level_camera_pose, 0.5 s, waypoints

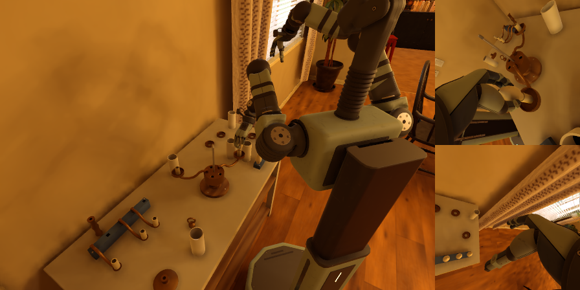R 269 311 1087, 0 100 0, -25 0 97, 81, tips 13 -11 103, 20 89 104, 5 90 105, -9 34 55. L 97 680 912, 0 100 -1, 57 1 82, 25, tips 13 -20 104, 20 -58 105, 5 -57 104, -8 -34 53. Base. Camera 1642, -1 60 80, 100 2 0
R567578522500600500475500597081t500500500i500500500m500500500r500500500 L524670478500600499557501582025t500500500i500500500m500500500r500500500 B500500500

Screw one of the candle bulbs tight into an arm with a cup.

Rr500500501 L525670478500600498599500483010t501481494i498512497m500508498r500500497
